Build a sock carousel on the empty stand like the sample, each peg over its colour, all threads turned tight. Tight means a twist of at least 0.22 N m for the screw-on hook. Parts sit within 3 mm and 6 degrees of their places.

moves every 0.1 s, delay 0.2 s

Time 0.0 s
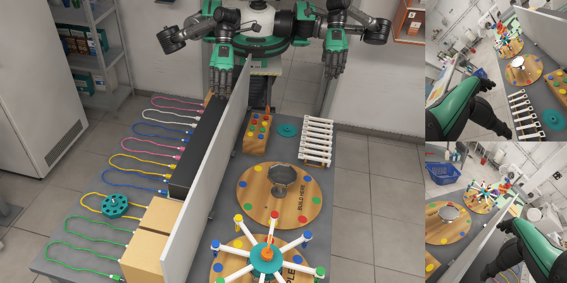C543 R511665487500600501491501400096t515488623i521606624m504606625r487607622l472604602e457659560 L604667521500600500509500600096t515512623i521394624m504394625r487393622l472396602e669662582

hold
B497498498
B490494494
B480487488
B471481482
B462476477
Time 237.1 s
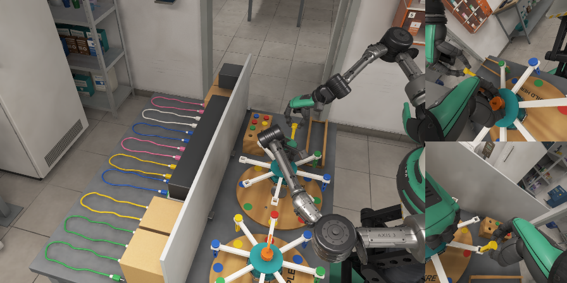C543 R573702480500600500418500557015t515531624i524561625m507561625r490543556l478542551e658646523 L559717445499600501436500423023t517475624i523436625m503437625r488441622l472438609e569681352

R498501501500498501500
R497501502501496501500
R497506502501497501500
R497510501
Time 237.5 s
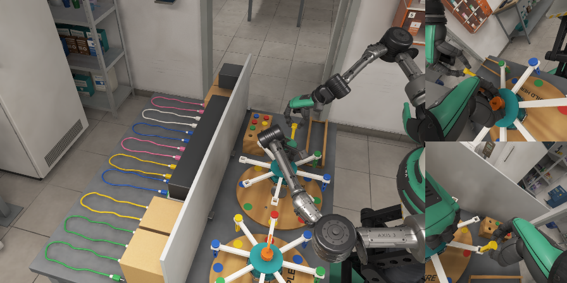C543 R572702480500600501417499556015t515531624i524561625m507561625r490543556l478542551e658646523 L559717445499600501436500423023t517475624i523436625m503437625r488441622l472438609e569681352

R498508501
hold
hold
hold
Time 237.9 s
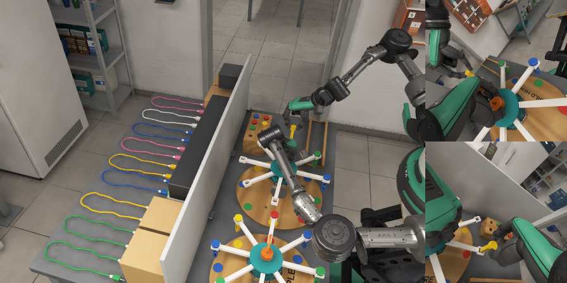C543 R572704480499600502416498554015t515531624i524561625m507561625r490543556l478542551e658647523 L559717445499600501436500423023t517475624i523436625m503437625r488441622l472438609e569681352

R500505501498500501500
R501510502496499503500
R500517502
R499520502
R499522501
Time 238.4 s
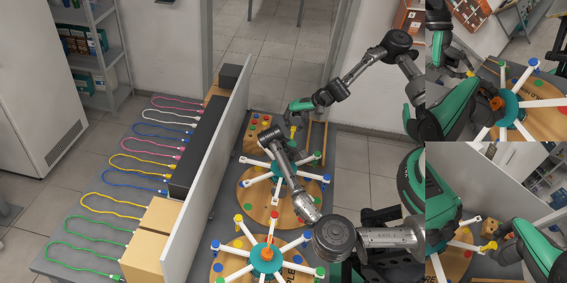C543 R572706480497600499416498554015t515531624i524561625m507561625r490543556l478542551e660649524 L559717445499600501436500423023t517475624i523436625m503437625r488441622l472438609e569681352

R499521501e496502499
hold
R499508501
hold
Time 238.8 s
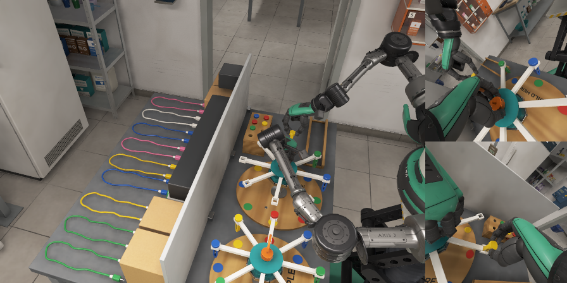C543 R572713481495600498415497553015t515531624i524561625m507560625r490543556l478542551e660651525 L559717445499600501436500423023t517475624i523436625m503437625r488441622l472438609e569680352

hold
R497509501
R496513502
R497518502
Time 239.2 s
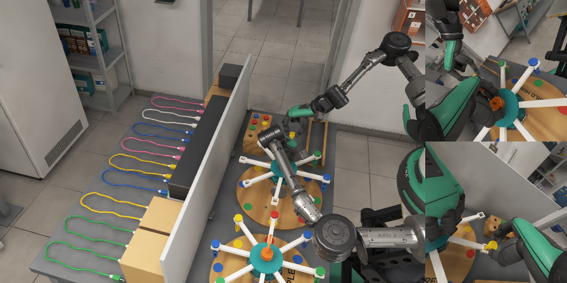C543 R572713481495600498415497553015t515531624i524561625m507560625r490543556l478542551e659651525 L559717445499600501436500423023t517475624i523436625m503437625r488441622l472438609e569681352

R498521502
R499521502
R499519502
R499515501
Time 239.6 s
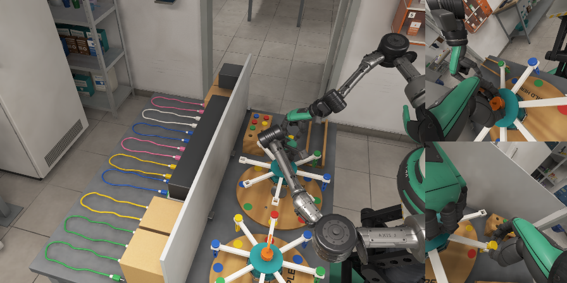C543 R572718481495600498415497553015t515531624i524560625m507560625r490543556l478542551e658652525 L559717445499600501437500423023t517475624i523436625m503437625r488441622l472438609e569681352

R499510502
hold
hold
R499505502t501513497i499494498m499494498
R499500502t500501500i500500501m500499500
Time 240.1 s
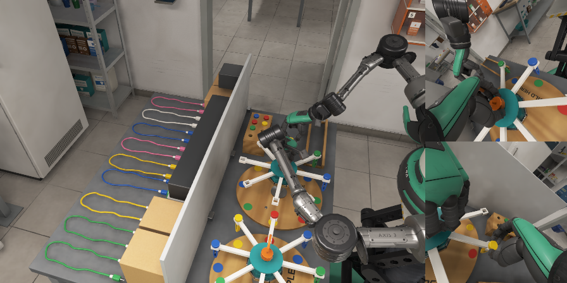C543 R572720481495600498415497553015t515530624i524560625m507560624r490543556l478542551e658653525 L559717445499600500437499423023t517475624i523436625m503437625r488441622l472438609e569680352

R499500502t500499500i500501500m500501500
R499500502t500499500i500501500m500502500
R498492503t500499499i500502499m500502499
R497484507t500498500i500503500m500503500
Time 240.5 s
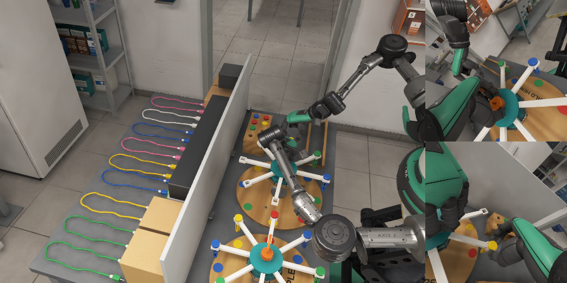C543 R572720481496600498415498553018t515528625i524562626m507561625r490543556l478542551e658653525 L559717445499600501436500423023t517475624i523436625m503437625r488441622l472438609e569681352

R493483520500499500500t500495500i500507500m500507501r500500503l500499503
R490490534500497499500t500496500r500499504e517502503
R486501546500494498500r500498507l501498506
R484510552501492498500i499501500m500502500l501499503
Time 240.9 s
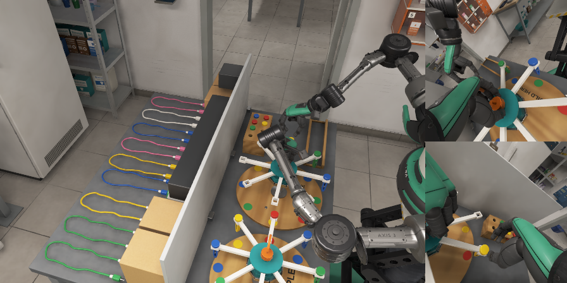C543 R570714486496600498415498552027t515525624i524567625m507567625r490542557l478541552e661653525 L559717445499600501436500423023t517475624i523436625m503437625r488441622l472438609e569681352

R484517555501492498500r500500504l500500503
R484519555501491499500r500500502l500500502
R484519554501491499500r500500502
R484519552501492499500r500500502
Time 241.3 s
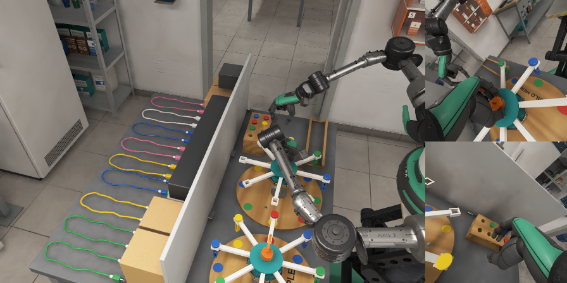C543 R565718507499600498410500543031t515523624i523569625m507570625r490541563l478540557e667657527 L559717445499600501436500423023t517475624i523436625m503437625r488441622l472438609e569681352

R486519545501493499500r500500502l501500501
R488518538501495499500
R491516527501497500500
R493514517501498500500l500499501
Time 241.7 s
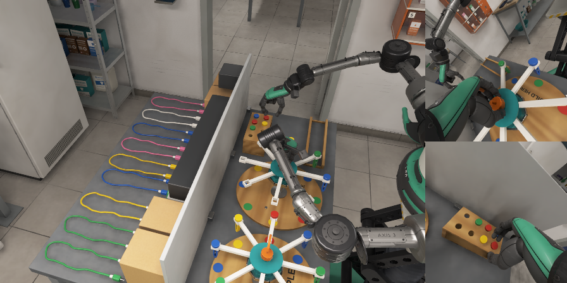C543 R559726527501600499405502532031t515523624i523569625m507570625r490541566l478540559e665660527 L559717445499600501436500423023t517475624i523436625m503437625r488441622l472438609e569681352

R497509508
R498504503
hold
hold
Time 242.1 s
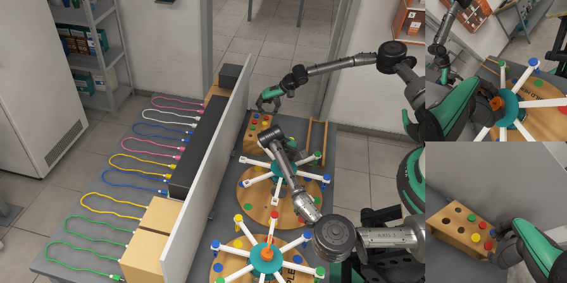C543 R557730533502600500405501530031t515523624i523569625m507570625r490541566l478539560e662661527 L559717445499600501436500423023t517475624i523436625m503437625r488441622l472438609e569681352

R498508499500500501500
R497515499
R497517499
R498512500
R499507501
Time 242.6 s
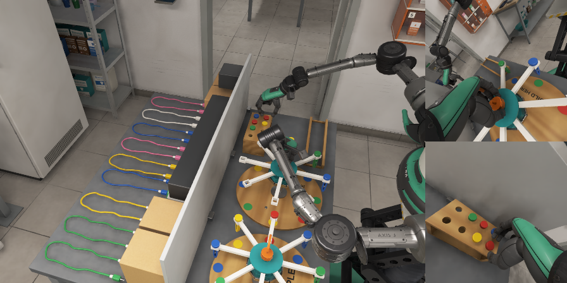C543 R557733533500600500405500530031t515523624i523569625m507570625r490541566l478539560e662662527 L559717445499600501436500423023t517475624i523436625m503437625r488441622l472438609e569681352

hold
R499502501i500501500
hold
R499502501500500500500t500502500i500498500m500497500
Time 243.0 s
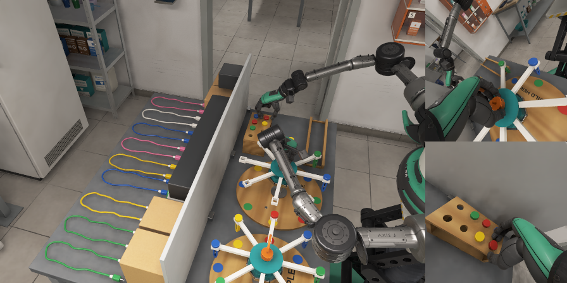C543 R557736533500600500405500530031t515523624i523569625m507570625r490541566l478539560e661662527 L559717445499600501436500423023t517475624i523436625m503437625r488441622l472438609e569681352

Rt500504500i500496500m500495500
Rt500504500
Rt500504500i500495500m500495500
Rt500504500i500495500m500495500
Ri500495500m500495500
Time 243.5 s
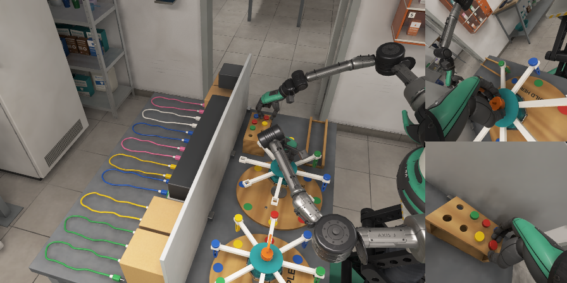C543 R557736533500600500405500530025t515526624i524567625m507565625r490541566l478539560e661662527 L559717445499600501436500423023t517475624i523436625m503437625r488441622l472438609e569681352

Rt500504500i500495500m500498500
Rt500499500i500497500m500501500
Rt501510498i499496499m499495498r500500499l501500499
Rt502519494i499492497m499490496r500500497l501500497
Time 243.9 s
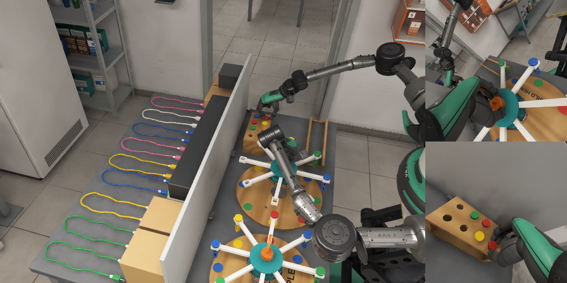C543 R557735533500600500405500530019t515528625i524562626m507562626r490541566l478539560e661662527 L559717445499600501436500423023t517475624i523436625m503437625r488441622l472438609e569681352

R498501500t503527490i498488495m499488494
R498491501m500490495r500500497l501500497
R498477501i498487495m500489495r500500497l501501497
R498462500t502524491
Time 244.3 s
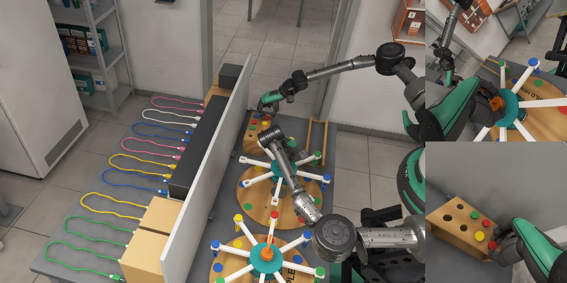C543 R557735533500600500405500530016t515530624i524562625m506560625r490540564l479539557e661662527 L559717445499600501436500423023t517475624i523436625m503437625r488441622l472438609e569681352

R498451498m499488495r500500497l500500498
R496446490499496500500r500500497l500500498e504485498
R494448477499492500500
R489459460500485499500i497486495r500501497l500501498
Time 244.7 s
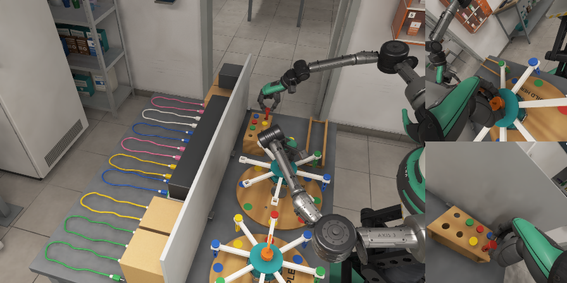C543 R557721532500600500405500530015t515531624i525562625m507560625r490540561l479540554e664660527 L559717445499600501436500423023t517475624i523436625m503437625r488441622l472438609e569681352

R486472447500480499500
R484481440500475500500
R484485439500474500500e478488493
R484486439500474500500r500501499l500501499
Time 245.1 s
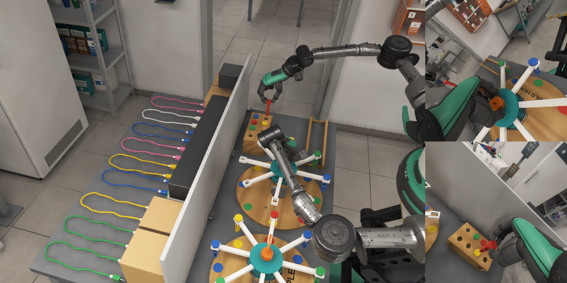C543 R553703517500600500401500511015t515531624i525562625m506560625r490541557l479540552e662655526 L559717445499600501436500423023t517475624i523436625m503437625r488441622l472438609e568681352

R484488439499475500500
R486494445499478500500
R487500454499483500500r499501499
R491511471499489500500e483499493
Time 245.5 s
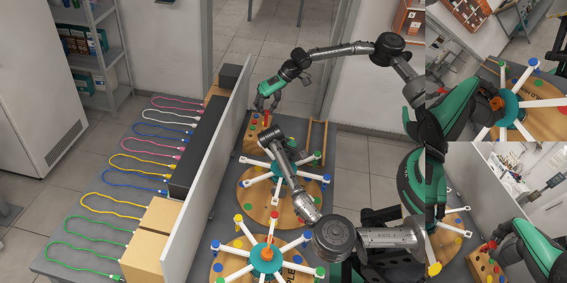C543 R548697491500600500403500474015t515531624i525562625m506560625r490542556l478541551e652650522 L559717445499600501436500423023t517475624i523436625m503437625r488441622l472438609e569681352

R495518487499494500500
R498515498
hold
R498501501500500500500
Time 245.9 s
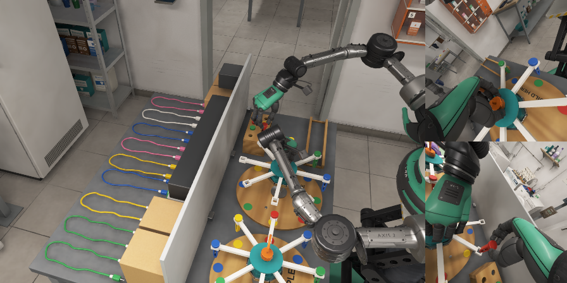C543 R544700478500600500410500457015t515531624i525562625m506560625r490543556l478541551e644650520 L559717445499600501436500423023t517475624i523436625m503437625r488441622l472438609e569681352

hold
R498501501500499500500
R498501503500496501500
R497502505500493503500
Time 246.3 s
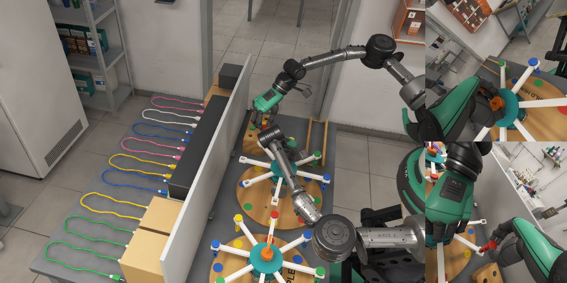C543 R544701478500600500410500457015t515531624i525562625m506560625r490543556l478541551e644651520 L559717445499600501436500423023t517475624i523436625m503437625r488441622l472438609e569681352

R497507504500494502500
R498511503
R499509501
R499504501
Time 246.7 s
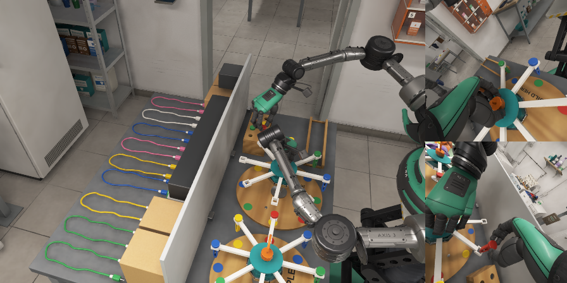C543 R544703479497600500414497450015t515531624i525562625m506560625r489543556l478541551e644653520 L559717445499600501436500423023t517475624i523436625m503437625r488441622l472438609e569681352

hold
hold
R497505502497499499500
R497510503496498499500
R497517503497498499500
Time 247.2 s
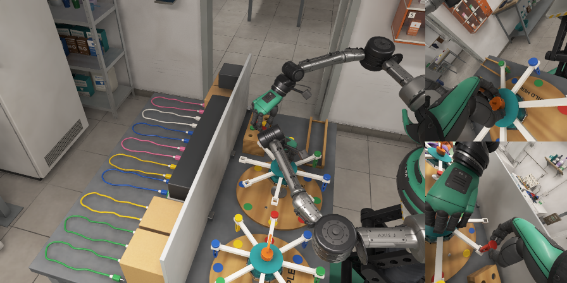C543 R544704479497600500414498450015t515531624i525562625m506560625r489543556l478541551e644653520 L559717445499600501436500423023t517475624i523436625m503437625r488441622l472438609e569681352

R498520502
R499523501
R500524501i496485495r500501500
R499518501
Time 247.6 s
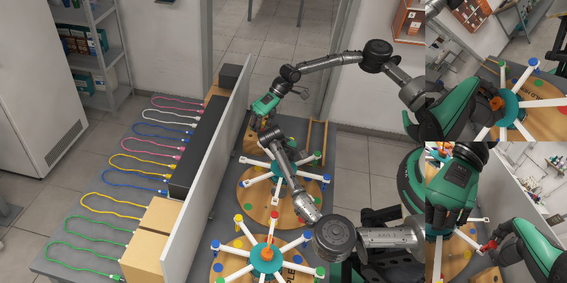C543 R543708479497600496415496448014t515531624i525562625m506560625r489543556l478541551e644656521 L559717445499600501436500423023t517475624i523436625m503437625r488441622l472438609e569681352

hold
hold
hold
hold
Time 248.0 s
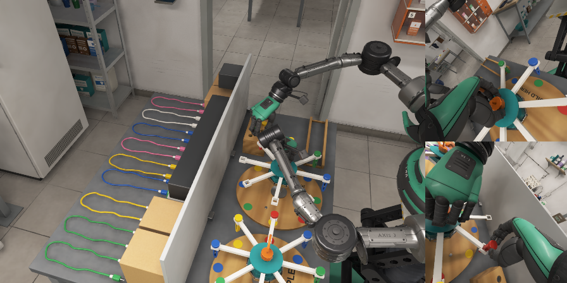C543 R543712479498600496415496448015t515531624i523562625m506560625r490543556l478541551e643658521 L559717445499600501436500423023t517475624i523436625m503437625r488441622l472438609e569681352

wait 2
R500509501
R500512500
R500516499
R500521499e499503500
R500525500e499504500
